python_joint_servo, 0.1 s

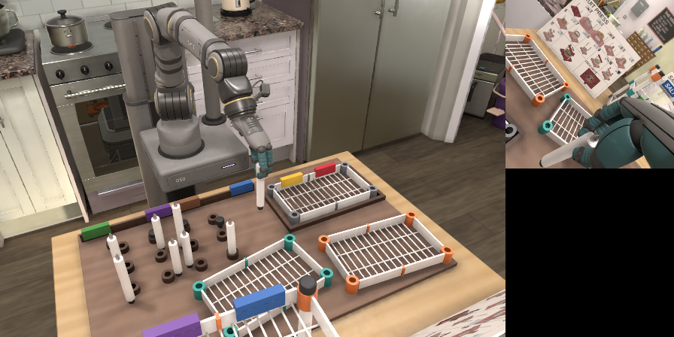R joints 19 12 26 88 -12 45 11, 560 40 184, 1 -1 -100, 100 0 1, 10, tips 13 28 104, 20 51 105, 6 50 105. Torso joints 472. Base. Camera 1175 -249 663, -75 33 -57, 43 90 -3
arm.servo_j([0.329, 0.207, 0.460, 1.532, -0.212, 0.781, 0.189])
arm.gripper.move(0.010)
arm.move_thumb(0.013, 0.028, 0.104)
arm.move_index(0.020, 0.051, 0.105)
arm.move_middle(0.006, 0.050, 0.105)
torso.move(0.472)
base.move(0.000, 0.000, 0.000)

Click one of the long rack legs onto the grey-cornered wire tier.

arm.servo_j([0.221, 0.277, 0.516, 1.418, -0.244, 0.842, 0.183])
arm.gripper.move(0.000)
arm.move_thumb(0.014, 0.039, 0.101)
arm.move_index(0.019, 0.046, 0.104)
arm.move_middle(0.005, 0.044, 0.103)
